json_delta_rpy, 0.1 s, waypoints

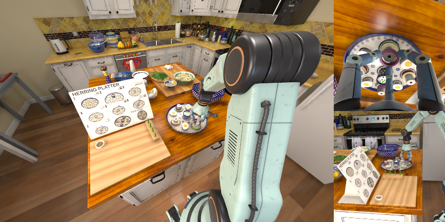R 372 -226 68, -1 0 -100, 28 96 0, 43, tips 0 -29 146, 25 14 146, -27 15 146. Base. Camera 45 172 616, 64 -33 -70, -47 -89 0

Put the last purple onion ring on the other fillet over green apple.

{"arm": {"position": {"x": 0.4, "y": 0.5, "z": -7.6}, "rotation": {"roll": -0.5, "pitch": -0.2, "yaw": 0.8}, "grip": 0.20, "thumb": {"thumb_x": 0.0, "thumb_y": 4.0, "thumb_z": -0.8}, "index": {"index_x": -5.1, "index_y": -3.3, "index_z": -1.4}, "middle": {"middle_x": 4.9, "middle_y": -2.2, "middle_z": -1.0}}, "base": {"forward": 0.1, "left": 0.2, "turn_left": 0.0}}
